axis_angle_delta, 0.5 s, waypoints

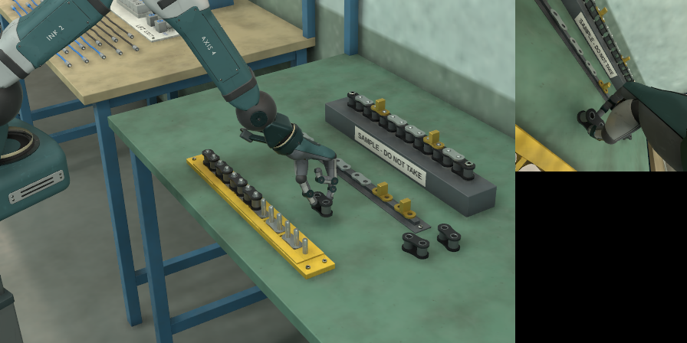R 524 -366 58, -8 -26 -96, 95 -31 0, 12, tips 16 27 124, 15 64 125, 7 45 64. Base. Camera -571 -1299 950, 61 62 -50, 69 -72 -5

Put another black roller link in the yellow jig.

position: -8.1 7.8 4.3; rotation: 0.80 -0.23 -0.56 3.1; gripper: 0.0; thumb: 0.1 0.8 -0.2; index: 0.1 -0.7 -0.2; middle: 0.0 0.0 0.0
base: 0.0 0.0 0.0
